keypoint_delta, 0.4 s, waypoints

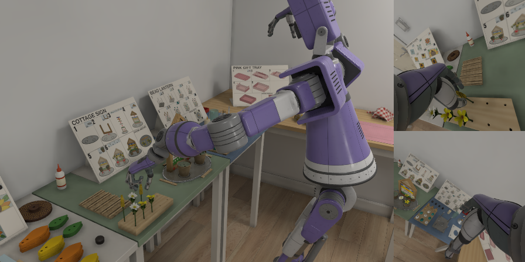R 401 210 1675, 0 100 0, -86 0 52, 96, tips 15 -12 123, 21 106 124, 4 106 125, -13 107 122. L -204 679 1087, -1 100 1, 100 1 -1, 24, tips 15 -27 125, 24 -66 126, 6 -66 126, -10 -40 66. Base. Camera 799, 0 39 92, 100 0 0

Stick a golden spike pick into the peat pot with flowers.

L500509500500500500500500500t500499499i500500500m500500499r500501499 B500500500
